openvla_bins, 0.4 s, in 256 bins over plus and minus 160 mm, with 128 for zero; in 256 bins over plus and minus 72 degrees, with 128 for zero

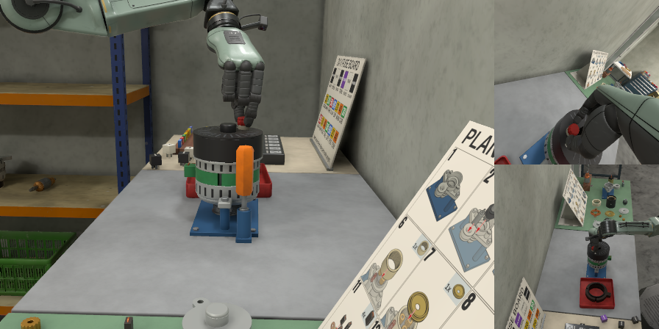R -6 -93 883, -2 97 25, 33 24 -91, 14, tips 19 32 148, 20 79 150, 8 53 81, -13 49 72. Base. Camera 323, 2 -97 -25

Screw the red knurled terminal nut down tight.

128 128 128 129 73 114 34 128 128 128 128 129 128 128 128 132 128 128 132 128 128 128
